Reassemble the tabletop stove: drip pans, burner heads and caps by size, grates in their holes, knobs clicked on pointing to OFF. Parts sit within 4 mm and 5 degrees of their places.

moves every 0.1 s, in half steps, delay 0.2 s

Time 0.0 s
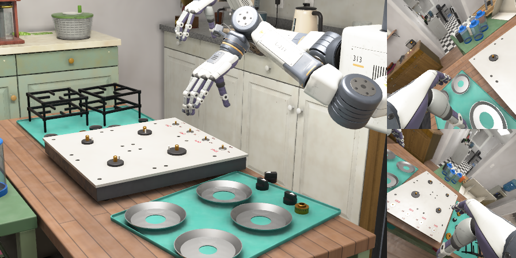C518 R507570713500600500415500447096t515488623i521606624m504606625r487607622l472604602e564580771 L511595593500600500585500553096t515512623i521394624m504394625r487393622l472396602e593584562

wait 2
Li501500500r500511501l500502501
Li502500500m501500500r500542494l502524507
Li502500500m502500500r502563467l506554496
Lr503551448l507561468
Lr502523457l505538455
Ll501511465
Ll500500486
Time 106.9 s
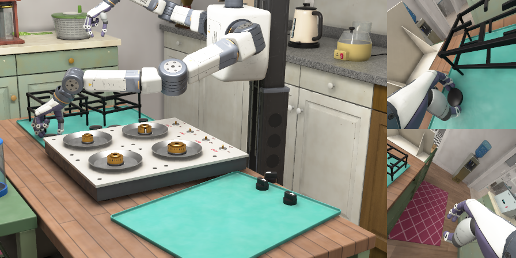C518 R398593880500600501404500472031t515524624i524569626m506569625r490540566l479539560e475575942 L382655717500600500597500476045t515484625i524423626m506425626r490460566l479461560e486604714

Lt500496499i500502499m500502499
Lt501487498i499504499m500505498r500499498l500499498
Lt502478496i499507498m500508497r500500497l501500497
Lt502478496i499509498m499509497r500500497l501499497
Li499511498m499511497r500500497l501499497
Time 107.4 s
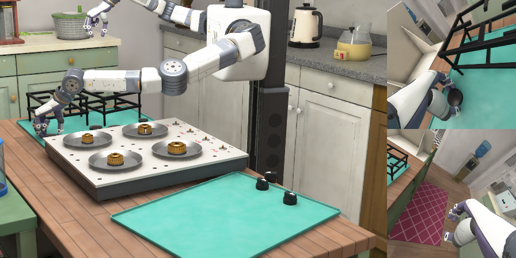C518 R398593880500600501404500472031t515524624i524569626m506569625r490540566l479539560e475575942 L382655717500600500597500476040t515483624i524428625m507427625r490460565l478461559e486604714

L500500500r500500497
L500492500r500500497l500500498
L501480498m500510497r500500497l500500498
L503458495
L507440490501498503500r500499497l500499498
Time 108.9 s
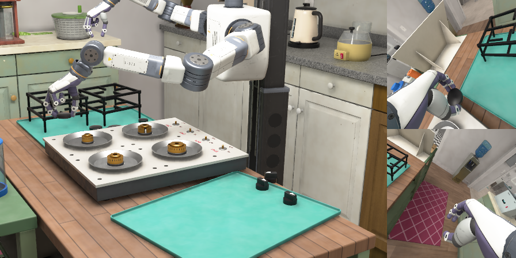C518 R398593880500600501404500472031t515524624i524569626m506569625r490540566l479539560e475575942 L402628689500600500600500498039t515482624i524428625m506428625r490458556l478458551e505595693

L564488414501480498500
L565490412501478498500e556484473
L563494411500478500500
L564496409500478500500t500479496r500499500
L563498411500480500500
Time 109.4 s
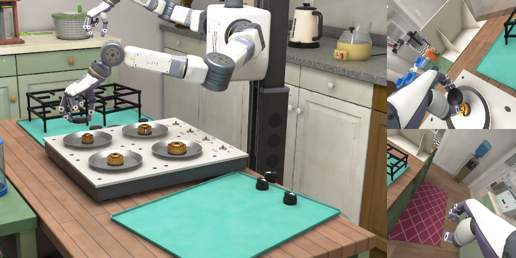C518 R398593879500600501404500472031t515524624i524569626m506569625r490540566l479539560e475575942 L419625665500600500598500519039t515482624i524428625m506428625r490458556l478458551e521593684

L564498409498480499500
L563500411498478499500
L565502412500478500500
L564506414500480500500
L560512416500480500500
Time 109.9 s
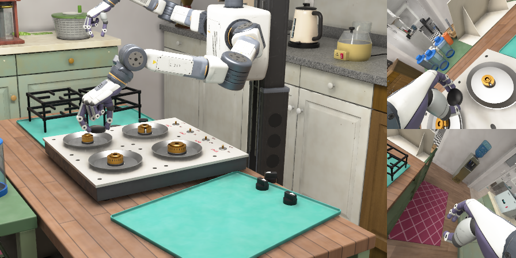C518 R398593879500600501404500472031t515524624i524569626m506569625r490540566l479539560e475575942 L436625640500600500593500538039t514482624i524428625m506428625r490457556l478458551e533591680

L549520430500484500500
L535528448498488499500
L522528471499492497500
L509522487t502479496
L502512496
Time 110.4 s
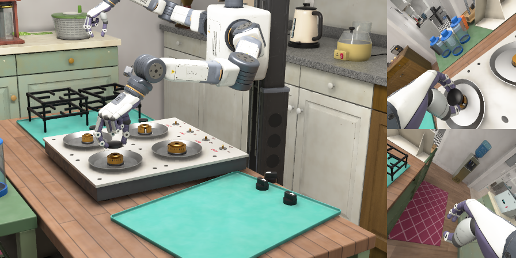C518 R398593879500600501404500472031t515524624i524569626m506569625r490540566l479539560e475575942 L450630622500600500586500551039t514482624i524428625m506428625r490457556l478458551e538591679

hold
hold
hold
L499500502501500503500
L497502501503500504500
L498506499504500502500
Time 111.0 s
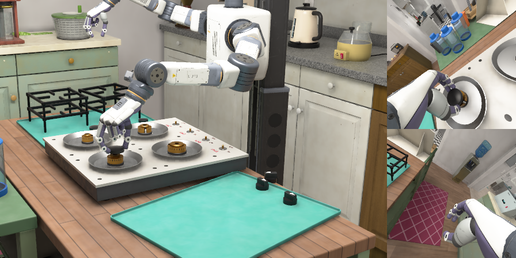C518 R398593879500600501404500472031t515524624i524569626m506569625r490540566l479539560e475575942 L450632621500600500586500552039t514482624i524428625m506428625r490457556l478458551e538592679

L498508499
L500508500
L500510500t503479496m500509498
L500510500
L500510500e504496500
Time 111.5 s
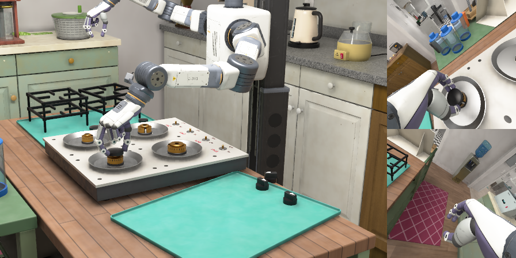C518 R398593879500600501404500472031t515524624i524569626m506569625r490540566l479539560e475575942 L450634621499600502586500552039t514482624i524428625m506428625r490457556l478458551e538593679

L500508500
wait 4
L500502500
hold
hold
Lt501489498i499505499m500505499
L500500500t499500500i500501500m500501500
L500492500t500502500i500498500m500498500
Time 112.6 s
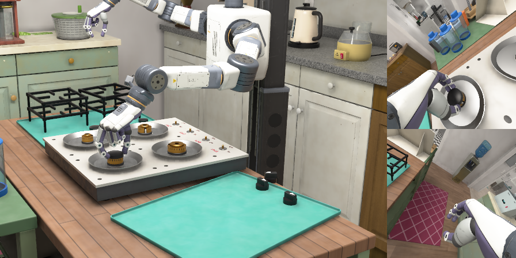C518 R398593880500600501404500472031t515524624i524569626m506569625r490540566l479539560e475575942 L450636621499600502586500552039t515482624i524428625m506428626r490457556l478458551e538592679

L500484500t500504500i500496500m500496500
L500466500t501509500i500488500m500488500r500501502l500501501
L500456500t500508500i500490500r500500504l501503503
L500460500t500504500i500494500m500493500r500501505l501502505
L500474500502500501500t500499500r500501503
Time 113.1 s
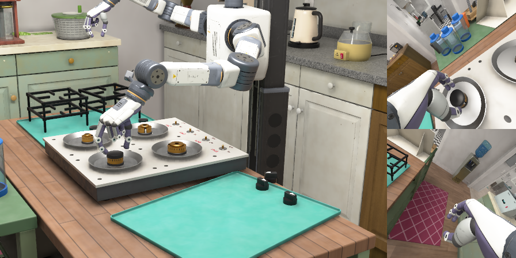C518 R398593879500600501404500472031t515524624i524569626m506569625r490540566l479539560e475575942 L450631621499600502586500552055t515489625i524419626m506420626r490457557l478459551e538591679

Lm500500499r500503504l500500502
L500498500r500502503l500499503
Lr500502503
L500500500r500500502l500500503
Lr500500502 B500500501
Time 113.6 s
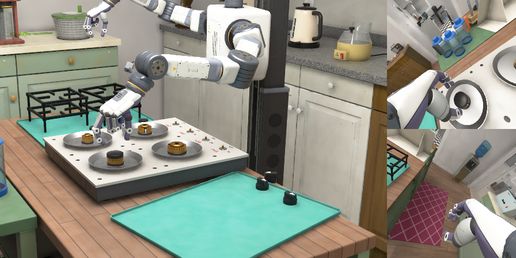C518 R398593879500600501404500472031t515524624i524569626m506569625r490540566l479539560e475575942 L450626621499600503586500552059t515490625i524416626m506416625r490460563l478460557e538590678

B501495508
B503487520
B506477535
B508469547
B509461558
B508457566
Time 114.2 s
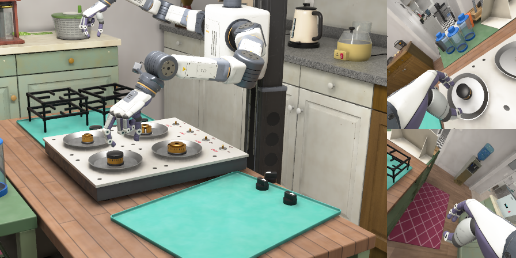C518 R393593875500600501406500466031t515524624i524569626m506569625r490540566l479539560e466575941 L459626620498600503582500557059t515490625i524416626m506416625r490460566l478461559e543590682

B506454571
B503454572
B500455571
B498459566
B497465557
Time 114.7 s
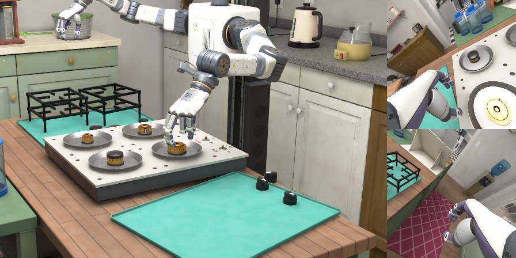C518 R372593854500600501417500444031t515524624i524569626m506569625r490540566l479539560e427575937 L500626624498600502566500575059t515490625i524416626m506416625r490460566l478461559e566590705

B497473547
B497480535
B497489521
hold
hold
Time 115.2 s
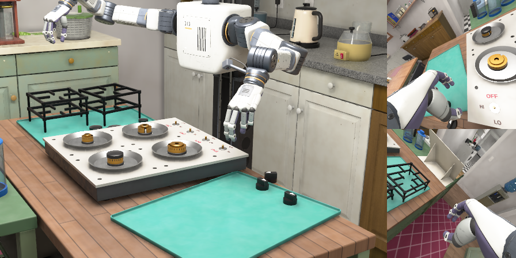C518 R364593836500600501430500428031t515524624i524569626m506569625r490540566l479539560e401575928 L536626636497600501549500587059t515490625i524416626m506416625r490460566l478461559e585590729

hold
hold
hold
hold
hold
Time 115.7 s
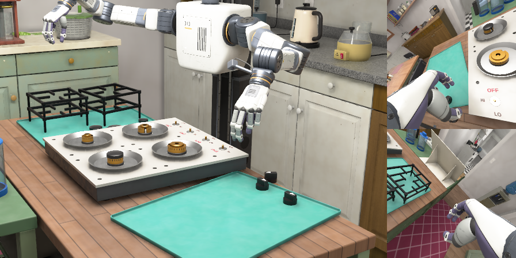C518 R364593834500600501431500427031t515524624i524569626m506569625r490540566l479539560e400575927 L538627637497600502548500588059t515490625i524416626m506416625r490460566l478461559e586590730

hold
L498494504t500498500m500501500l501500500
L495484511t500493500i500503500m500503500r500499499l501500499
L484480528t500500499i500501500m500501501r500499500l501500500
L469484547t500502500
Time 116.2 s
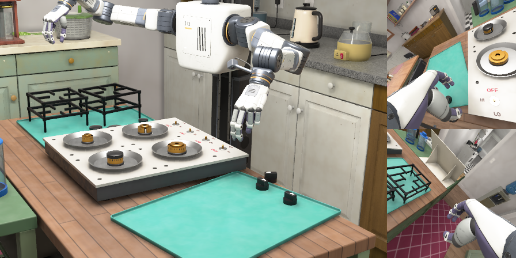C518 R364593834500600501431500427031t515524624i524569626m506569625r490540566l479539560e400575927 L538626637498600502548500588059t515490625i524416626m506416625r490460566l478461559e586589731

L457492568i500499500m500499500r500500501
L448496581
L444500588
L443500590
L442500592501500498500
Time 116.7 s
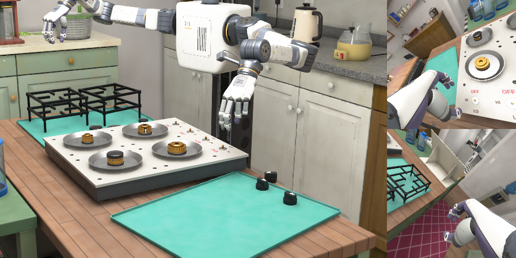C518 R364593835500600501431500427031t515524624i524569626m506569625r490540566l479539560e400575927 L529622651498600501548500588058t515490625i524417626m506417625r490460566l479461559e595589734

L441502594
L442500592
L442500592e495500497
L443500590e486502493
L443500590e479506489
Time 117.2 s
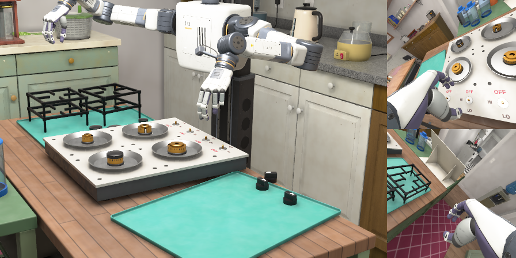C518 R364593835500600501431500427031t515524624i524569626m506569625r490540566l479539560e400575927 L514623676498600501548500588058t515490625i524417626m506417625r490460566l479461559e599588736

L442500592e473508486
L440500591500502500500
L441502589
L442504592501500498500
L442504592
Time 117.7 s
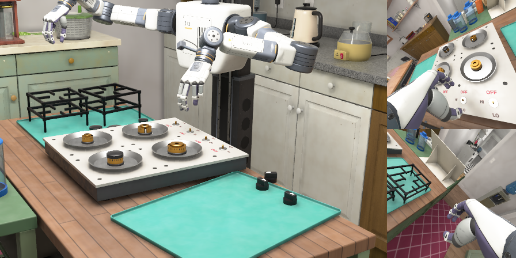C518 R364593835500600501431500427031t515524624i524569626m506569625r490540566l479539560e400575927 L499622701498600501548500588058t515490625i524417626m506417625r490460566l479461559e593590734

L443506590
L442508592e420518482
L442512592e413518485
L442514592e403522491
L443518590498500499500e401524497
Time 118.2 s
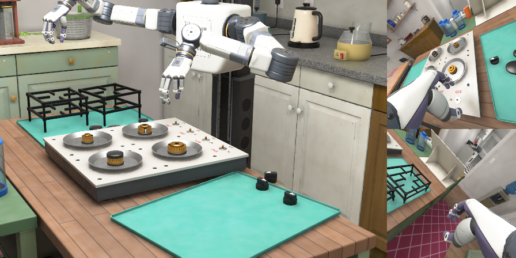C518 R364593835500600501431500427031t515524624i524569626m506569625r490540566l479539560e400576927 L483624726499600501548500588058t515490625i524417626m506417625r490460566l479461559e575596728

L444522588e401520501
L444528588e402502504
L446536585e406480504
L448542581e411472507
L456552570501500498500e423496515
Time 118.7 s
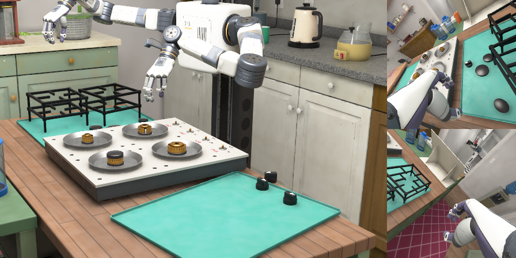C518 R364593835500600501431500427031t515524624i524569626m506569625r490540566l479539560e400575927 L468629750499600500548501588058t515490625i524417626m506417625r490460566l479461559e549600728

L464560558e437522522
L475564541
L485558526
L494546512
L498528504
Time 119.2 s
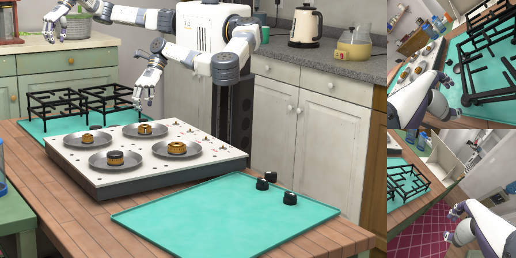C518 R364593835500600501431500427031t515524624i524569626m506569625r490540566l479539560e400575927 L457644767500600500548500588058t515490625i524417626m506417625r490460566l479461559e530601732

L500512500
hold
hold
L500500500
hold
hold
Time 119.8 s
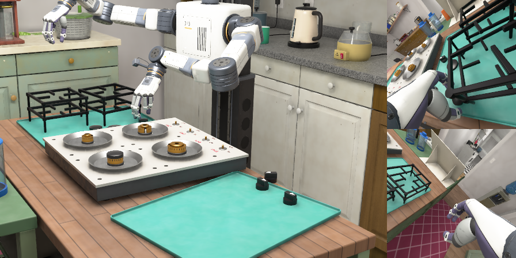C518 R364593835500600501431500427031t515524624i524569626m506569625r490540566l479539560e400575927 L456651769500600500548500588058t515490625i524417626m506417625r490460566l479461559e529605734

L500498500
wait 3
L498506499t500495500i500505500m500505500
L498512499
L500518500i500505500m500505500
L500520500t500496500i500505500m500505500
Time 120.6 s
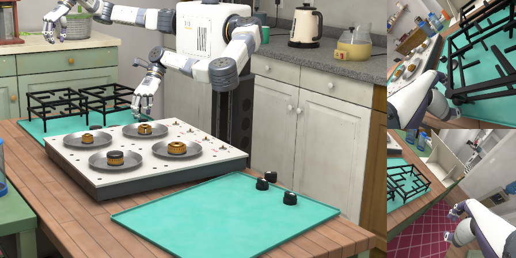C518 R364593835500600501431500427031t515524624i524569626m506569625r490540566l479539560e400575927 L456651769500600500548500588053t515488625i524420626m506419625r490460566l479461559e529605734

L501518498t500496500i500506500m500505500
L500512500t500496500i500506500m501505500
L500506500t500496500i500506500m501505500
Lt500495500i500506500m500505500
Lt500495500i500506500m500505500
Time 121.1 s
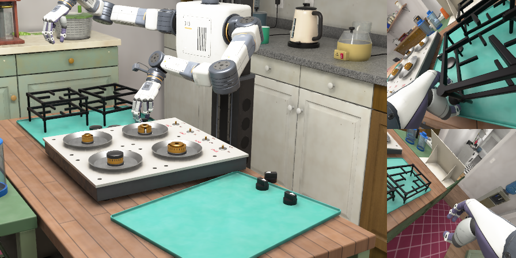C518 R364593835500600501431500427031t515524624i524569626m506569625r490540566l479539560e400575927 L456655769500600500548500588039t515482625i524428626m506427625r490460566l479461559e529608734

Lt500494500i500506500m500505500
Lt500498500i500502500m500501500
Lt501491498i499505499m500503499r500500499
Lt501483496i499508497m499506497r500500497l500500497
Lt502478494i499511496m499509496
Lr500500497
Lt502479494i498512497m500510497r500500497l500500498
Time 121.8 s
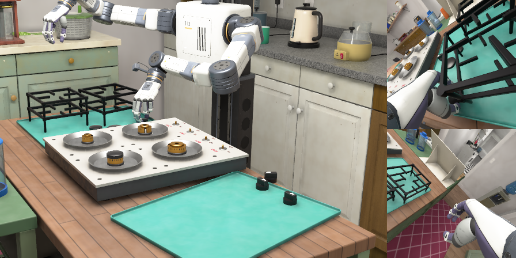C518 R364593835500600501431500427031t515524624i524569626m506569625r490540566l479539560e400575927 L456655769500600500548500588030t515478625i524433626m506432625r490460565l479461558e530608734

Ll501499498
L500492500r500500497l501499498
L500478500i498511497r500500497l500499498e496482494
L498452499
L498430499r499499498l500500498
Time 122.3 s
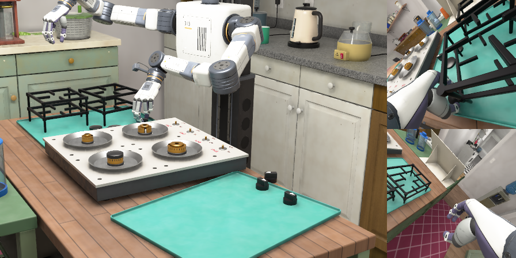C518 R364593835500600501431500427031t515524624i524569626m506569625r490540566l479539560e400575927 L456655769500600500548500588029t515477624i524434626m506432625r491460561l479460555e529608734

L500410500500502500500e488426485
L500398500t501479495r500499498l500499498e484386483
L500402500e488382489
Re502496501 L502420501e496400496
L500444500r499498499e501424498
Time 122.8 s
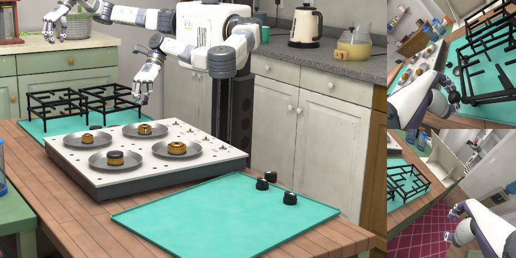C518 R364593834500600501431500427031t515524624i524569626m506569625r490540566l479539560e400575927 L456635769500600500549501587029t515477624i524434626m506432625r490459557l479459552e526591731

L500466500e503458499
L500484500e499482502
Le500496500
hold
hold
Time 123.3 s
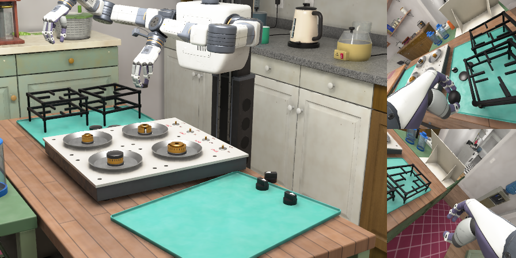C518 R364593835500600501431500427031t515524624i524569626m506569625r490540566l479539560e400575927 L456622769500600500549500587029t514477624i524434626m506432625r490457556l478458551e526574731

B500501499
B502508494
B506520484
B509534472
B510546462
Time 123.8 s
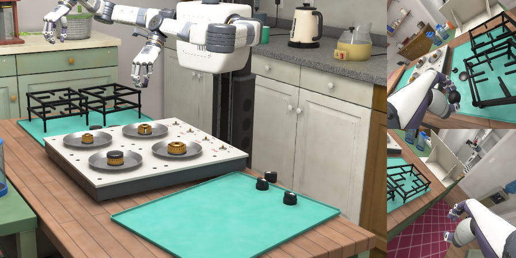C518 R365593835500600500430500428031t515524624i524569626m506569625r490540566l479539560e401575927 L456622769500600500550500587029t514477624i524434626m506432625r490457556l478458551e526574730

B511554456
B511557454
B508556455
B505551458
B503541466
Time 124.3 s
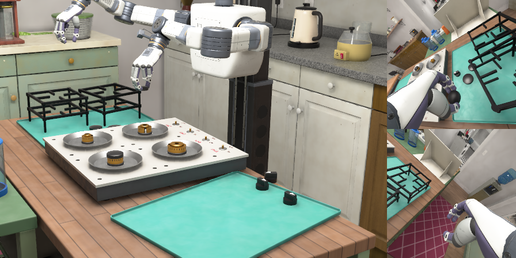C518 R378593836500600501420500440031t515524624i524569626m506569625r490540566l479539560e425575923 L458622756500600500562500578029t514477624i524434626m506432625r490457556l478458551e521574710

B501529476
B500516486
hold
Lt503479495i498512497
hold
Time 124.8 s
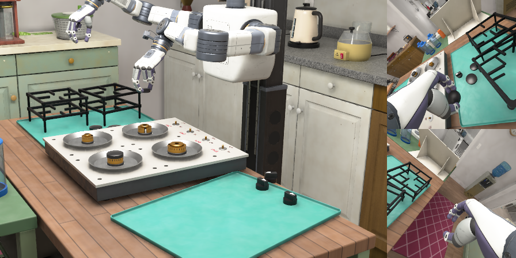C518 R388593838500600501415500448031t515524624i524569626m506569625r490540566l479539560e446575918 L460622750500600500570500572029t514477624i524434626m506432625r490457556l478458551e517574696

hold
hold
hold
hold
hold
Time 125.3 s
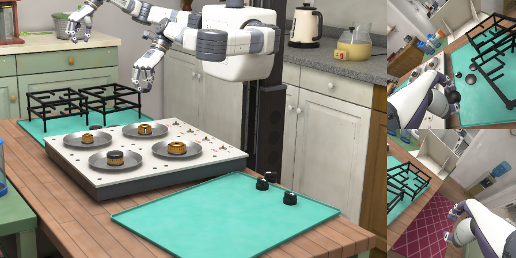C518 R388593838500600501415500448031t515524624i524569626m506569625r490540566l479539560e446575919 L459622751500600500570500572029t515478624i524434626m506433625r490457556l478458551e517574696

L497492496e503488499
L495484488e509474496
L489482470e521466490
L479484449e531480482
L470490427e542494474
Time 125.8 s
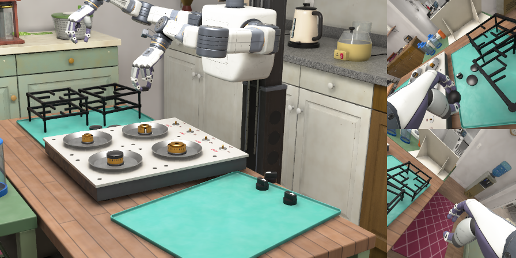C518 R388593838500600501415500448031t515524624i524569626m506569625r490540566l479539560e446575918 L458620749500600500570500572029t515478624i524434626m506433625r490457556l478458551e517572696

L462496411e546502472
L459500403e541506476
L458500401e535518480
L458500401
L457500400
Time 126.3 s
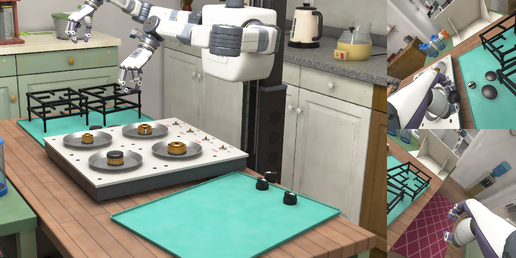C518 R388593838500600501415500448031t515524624i524569626m506569625r490540566l479539560e446575918 L449618727500600500570500572029t515478624i524434626m506433625r490457556l478458551e527570690

L457500400
L458500401
L458502401
L458504402e492504503
L457510404e486504506
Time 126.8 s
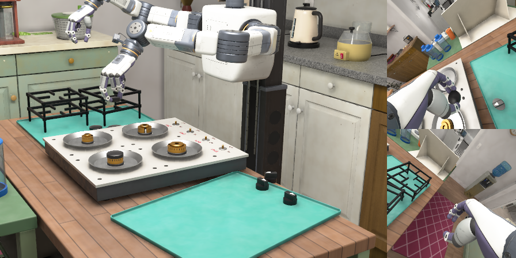C518 R388593838500600501415500448031t515524624i524569626m506569625r490540566l479539560e446575918 L437618700501600500570499572029t515478624i524434626m506433625r490457556l478458551e532574687

L458516407e479508510
L459526408
L462532416
L470542435
L479546458
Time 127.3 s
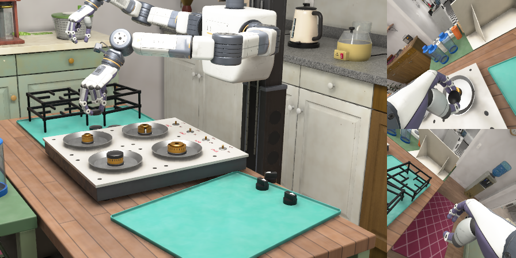C518 R388593838500600501415500448031t515524624i524569626m506569625r490540566l479539560e446575918 L426623674501600500570499572029t515478624i524434626m506433625r490457556l478458551e528576689

L489538481
L496526496
L498512499
hold
L499500502500498500500
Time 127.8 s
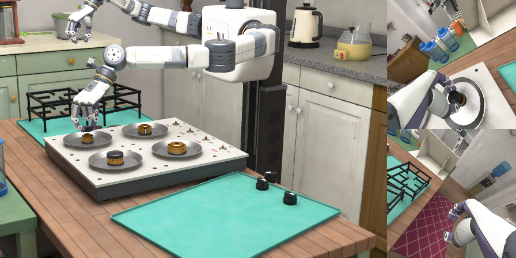C518 R388593838500600501415500448031t515524624i524569626m506569625r490540566l479539560e446575918 L423632666500600500570500572029t515478624i524434626m506433625r490457556l478458551e523582691

hold
hold
L500500500t501479495i498512496
L501502498502500501500
L501504498
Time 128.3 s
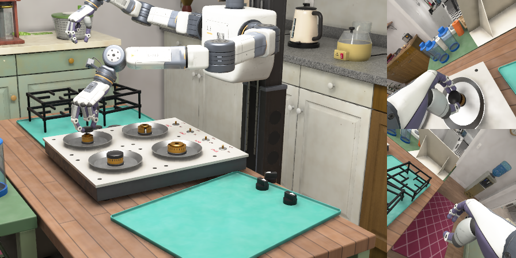C518 R388593838500600501415500448031t515524624i524569626m506569625r490540566l479539560e446575918 L423632666500600500569500572029t515478624i524434626m506433625r490457556l478458551e523582692

L501508498502500501500
L501508498
L501510498
L500510500
L500510500
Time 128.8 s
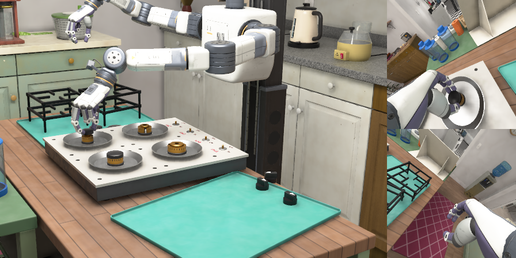C518 R388593838500600501415500448031t515524624i524569626m506569625r490540566l479539560e446575918 L423634666499600501569499572029t514478625i524435625m506433625r490457556l478458551e523583691

L500508500
hold
hold
hold
Lt501489498i499506499m500505499
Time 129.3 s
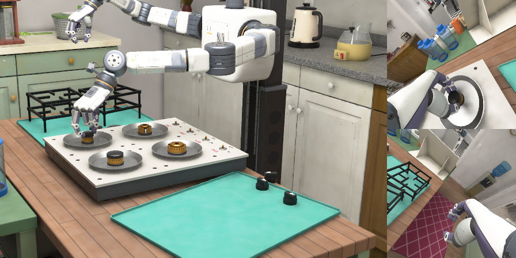C518 R388593838500600501415500448031t515524624i524569626m506569625r490540566l479539560e446575918 L423636666499600501569500572029t514478625i524435625m506433625r490457556l478458551e523584691

L500498500t501500500i500501500m500501500
L500490500t500502500i500498500m500498500
L499482502t500504500i500496500m500496500
L500470509500504500500t500508499i500487499m500489499r500501502l500501501e504480497
L499464520500508500500t500517499i500478499m500481499r501503503l501503503
L496472543500516500500t501512500i500483500m500484500r500502506l501502505
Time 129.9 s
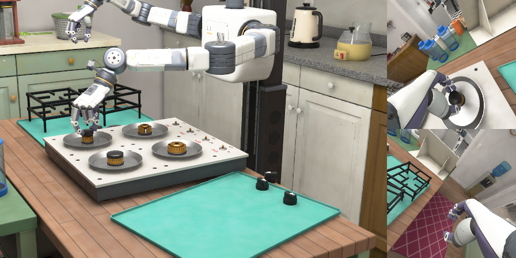C518 R388593838500600501415500448031t515524624i524569626m506569625r490540566l479539560e446575918 L423633666500600501569499572036t514482625i524431626m506429625r490457556l478458551e523583691

L493486571500526500500r500501504l500501503
L490494591500536500500r500500503l500500502
L491498603500540500500r500500502l500500502e504500497
L490502607500542500500t500499500r500500502e500498500
L490504609500542500500r500500502e491500504
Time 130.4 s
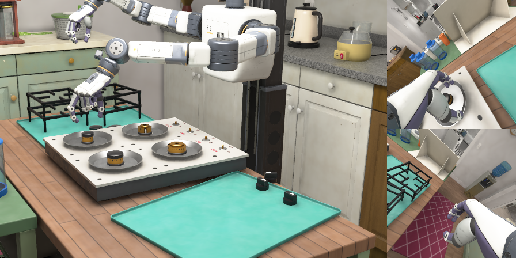C518 R388593838500600501415500448031t515524624i524569626m506569625r490540566l479539560e446575918 L421628683500600501584500554068t515495625i524412626m506412625r490460562l478461556e525580690

L490506609500542500500r500500502l501500502
L490510607501540498500r500500502
L490514607501540498500r500500502
L490520605500540500500l500500501
L490528605500540500500e472514520
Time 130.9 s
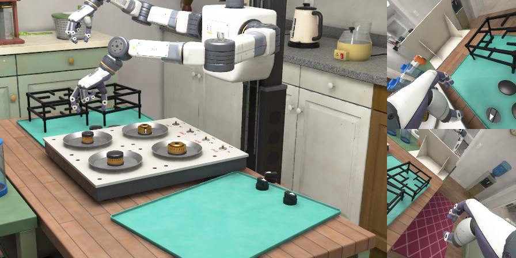C518 R388593838500600501415500448031t515524624i524569626m506569625r490540566l479539560e446575918 L419630712501600500598499519068t515495624i524412626m506412625r490460565l479461559e523581692

L491534598502538501500e469514522
L492544586502534501500
L494552573500528500500
L496558552500520500500
L497556532500512500500
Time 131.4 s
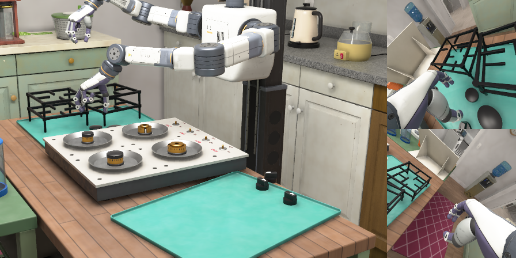C518 R388593838500600501415500448031t515524624i524569626m506569625r490540566l479539560e446575918 L416639738500600500599500484068t515494624i524412626m506412625r490460566l479461559e515586697

L499544515500506500500
L499528506
L500514500
hold
hold
